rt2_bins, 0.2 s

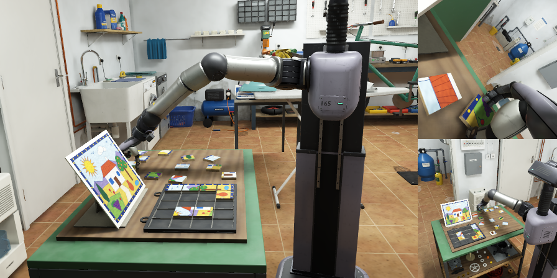R 314 -684 838, 0 0 -100, 41 -91 0, 46, tips 13 9 105, 20 67 106, 5 67 105, -8 34 50. Base. Camera 1337 -6 1266, -91 -32 -27, -33 94 -4

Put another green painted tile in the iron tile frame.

0 128 153 138 128 128 144 158 128 128 128 128 128 128 128 128 128 128 128 127 128 128 128
